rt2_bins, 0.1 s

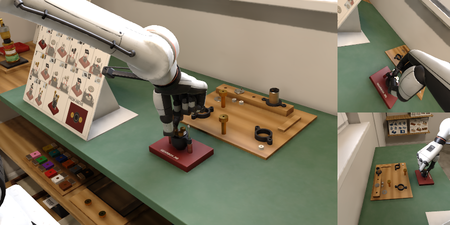R 522 -45 70, 0 1 -100, 91 42 0, 0, tips 24 53 155, 26 79 157, 9 63 89, -15 61 80, -31 59 73. Base. Camera -20 -633 566, 58 65 -49, 71 -70 -8

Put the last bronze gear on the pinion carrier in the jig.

0 128 128 128 128 128 128 255 128 125 131 127 131 130 128 129 127 128 128 128 127 129 127 128 128 128
